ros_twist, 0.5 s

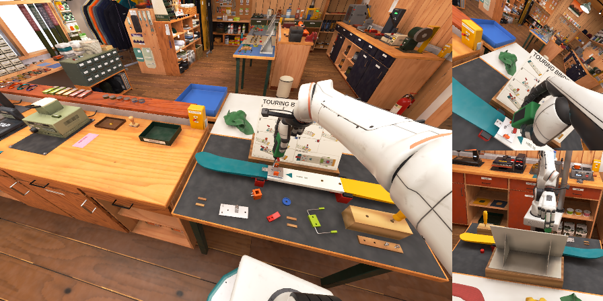R 557 157 250, -2 0 -100, 99 16 -2, 35, tips 13 38 176, 34 91 178, 10 97 178, -15 61 79, -31 60 72. Base. Camera 17 186 700, 66 25 -70, 36 -93 0

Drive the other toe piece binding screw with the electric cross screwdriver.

twist: {linear: {x: 0.002, y: -0.001, z: 0.015}, angular: {x: 0.00, y: -0.01, z: 0.25}}
gripper: {position: 0.020}
thumb: {thumb_x: 0.006, thumb_y: 0.001, thumb_z: -0.002}
index: {index_x: 0.000, index_y: -0.003, index_z: -0.001}
middle: {middle_x: -0.002, middle_y: -0.002, middle_z: -0.002}
ring: {ring_x: 0.000, ring_y: 0.000, ring_z: 0.000}
little: {little_x: 0.000, little_y: 0.000, little_z: 0.000}
cmd_vel: {linear: {x: 0.000, y: 0.000}, angular: {z: 0.000}}
